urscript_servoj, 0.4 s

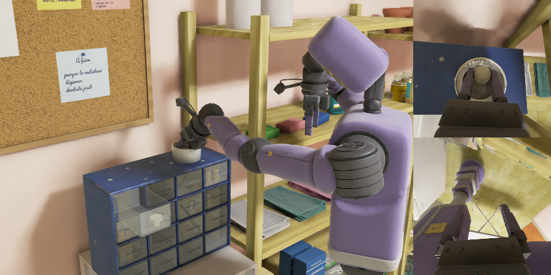R joints 105 70 -57 138 -49 115 -101, 184 -197 421, 0 0 -100, 0 -100 0, 68. L joints 77 -19 -41 37 27 -60 13, 537 -132 341, 64 -36 -68, -50 -87 -1, 30. Torso joints 551. Camera -44 994 779, 39 -87 -31, -91 -41 -1
servoj([1.8346, 1.2180, -0.9903, 2.4054, -0.8632, 2.0096, -1.7658]) # right
rq_move(0) # right
servoj([1.3489, -0.3360, -0.7095, 0.6410, 0.4668, -1.0482, 0.2183]) # left
rq_move(143) # left
set_torso([0.551])

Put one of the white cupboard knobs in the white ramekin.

servoj([1.8350, 1.2172, -0.9904, 2.4057, -0.8628, 2.0092, -1.7646]) # right
servoj([1.3546, -0.3622, -0.7060, 0.5498, 0.4700, -0.9833, 0.1946]) # left
rq_move(179) # left
